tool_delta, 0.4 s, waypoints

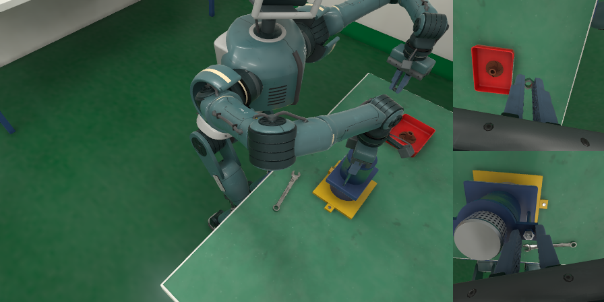R 349 722 503, 1 100 0, -41 0 -91, 21. L 531 678 771, 0 100 0, -63 0 77, 12. Base. Camera 912, 0 79 61, 100 0 0

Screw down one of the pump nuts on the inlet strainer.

R500500500500500399500 L500500500500500500488
